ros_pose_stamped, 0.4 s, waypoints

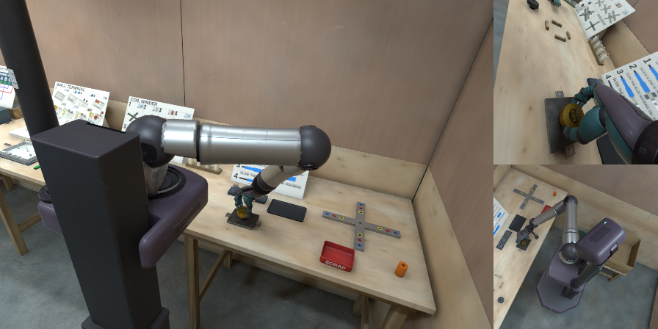R 461 -90 50, -1 -1 -100, 61 80 -1, 46, tips 16 15 125, 24 76 125, 6 76 125, -10 42 56, -22 41 51. Base. Camera -402 -387 786, 82 28 -50, 36 -93 7
pose: {position: {x: 0.4614, y: -0.0899, z: 0.0504}, orientation: {x: -0.320, y: -0.948, z: 0.005, w: 0.005}}
gripper: {position: 0.0457}
thumb: {thumb_x: 0.0158, thumb_y: 0.0149, thumb_z: 0.1246}
index: {index_x: 0.0244, index_y: 0.0756, index_z: 0.1251}
middle: {middle_x: 0.0063, middle_y: 0.0755, middle_z: 0.1252}
ring: {ring_x: -0.0098, ring_y: 0.0424, ring_z: 0.0562}
little: {little_x: -0.0219, little_y: 0.0414, little_z: 0.0513}
base: {forward: 0.0000, left: 0.0000, turn_left: 0.000}

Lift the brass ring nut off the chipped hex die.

pose: {position: {x: 0.4609, y: -0.0928, z: 0.0529}, orientation: {x: 0.138, y: -0.990, z: -0.001, w: 0.003}}
gripper: {position: 0.0309}
thumb: {thumb_x: 0.0188, thumb_y: 0.0454, thumb_z: 0.1172}
index: {index_x: 0.0218, index_y: 0.0615, index_z: 0.1223}
middle: {middle_x: 0.0062, middle_y: 0.0631, middle_z: 0.1213}
ring: {ring_x: -0.0099, ring_y: 0.0426, ring_z: 0.0559}
little: {little_x: -0.0212, little_y: 0.0407, little_z: 0.0516}
